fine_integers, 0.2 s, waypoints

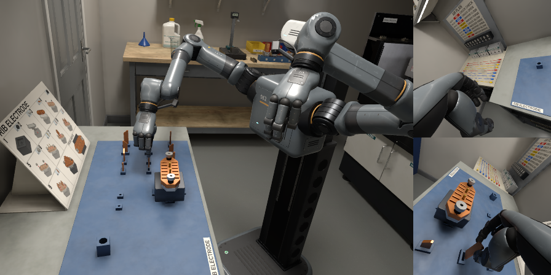R 590 -111 99, 0 0 -100, 62 79 0, 4, tips 16 32 123, 25 61 124, 6 44 68, -13 40 60. L 474 355 375, -1 0 -100, -88 -47 1, 35, tips 17 -21 124, 26 -72 125, 6 -72 124, -13 -40 67. Base. Camera 938 779 650, -49 -74 -45, -85 51 9
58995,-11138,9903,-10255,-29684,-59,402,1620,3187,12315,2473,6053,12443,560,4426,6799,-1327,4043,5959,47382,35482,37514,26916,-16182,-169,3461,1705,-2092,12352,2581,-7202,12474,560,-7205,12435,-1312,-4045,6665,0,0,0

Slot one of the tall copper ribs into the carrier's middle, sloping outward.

58892,-10816,12547,-10221,-29697,-66,0,1785,3954,12099,2376,5260,12164,560,4426,6529,-1327,4151,5748,47424,35471,37563,26857,-16244,-27,3543,1663,-2071,12350,2624,-7204,12476,560,-7238,12431,-1332,-4043,6675,7,7,-8
